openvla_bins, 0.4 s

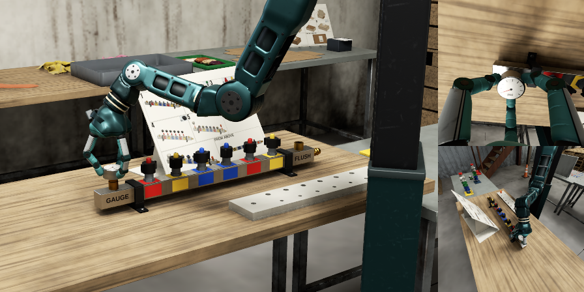R -260 58 1704, 0 96 29, 98 -6 20, 42, tips 0 -29 151, 25 15 151, -26 15 152. Base. Camera 647, 0 -96 -28

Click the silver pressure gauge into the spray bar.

128 139 131 128 128 128 46 128 128 128 128 128 128 128 128 128 128 128 128
